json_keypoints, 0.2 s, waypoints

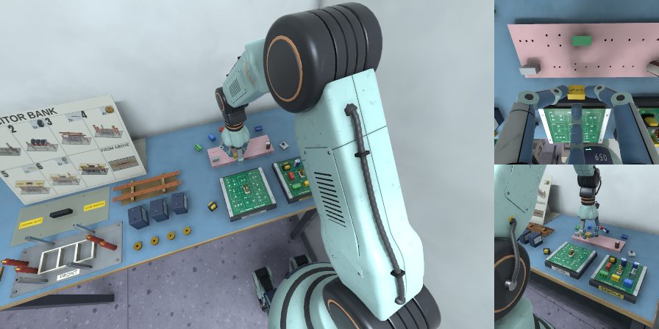R 474 104 867, -7 0 -100, -48 -88 3, 28, tips 0 -23 146, 19 12 146, -18 10 145. Base. Camera 41 191 1489, 52 -15 -84, -28 -96 0
{"arm": {"points": [482.4, 103.9, 986.7, 485.5, 125.0, 866.2, 462.5, 83.2, 867.8], "thumb": [0.0, -23.0, 145.9], "index": [18.6, 11.5, 146.3], "middle": [-17.9, 10.4, 145.3]}, "base": [0.0, 0.0, 0.000]}

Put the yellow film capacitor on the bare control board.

{"arm": {"points": [463.3, 103.2, 1009.6, 464.7, 123.1, 889.2, 443.2, 84.1, 890.8], "thumb": [0.0, -20.2, 145.3], "index": [17.5, 8.1, 145.0], "middle": [-17.9, 10.5, 145.2]}}
